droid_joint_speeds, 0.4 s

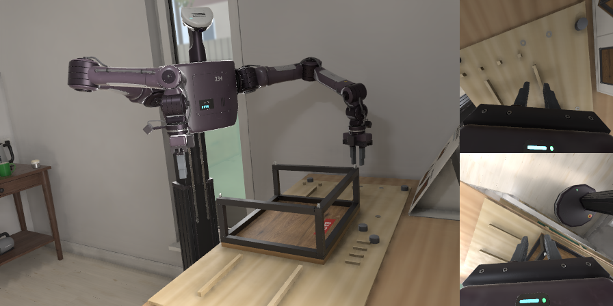R joints 129 66 -128 118 -82 12 80, 411 -312 275, 0 0 -100, -85 52 0, 34. L joints 104 69 -126 85 -68 7 17, 461 466 148, 0 0 -100, 100 1 0, 28. Torso joints 858. Base. Camera 1438 -838 564, -81 55 -21, 58 81 -9

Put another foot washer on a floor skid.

[0.02, 0.00, 0.01, 0.00, -0.02, 0.01, 0.00, 0.69, -0.40, -0.24, 0.03, -0.91, 0.20, 0.35, -0.52, 0.74, -0.007, 0.000, 0.000, 0.000]
